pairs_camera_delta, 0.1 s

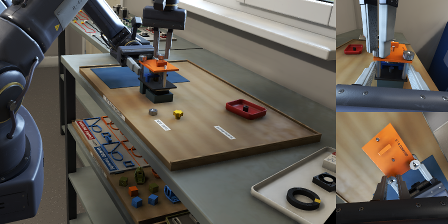R -17 -161 1104, -8 92 39, -99 -11 5, 19. L -48 -118 1112, 44 50 -75, -89 11 -45, 65. Camera 405, 8 -92 -39

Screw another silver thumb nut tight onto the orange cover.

R: position x=+0 y=+0 z=+0 rotation rx=-0.3 ry=+2.3 rz=+1.0 grip=+15 | L: position x=+0 y=+1 z=+1 rotation rx=+0.2 ry=-0.1 rz=+0.0 grip=-10
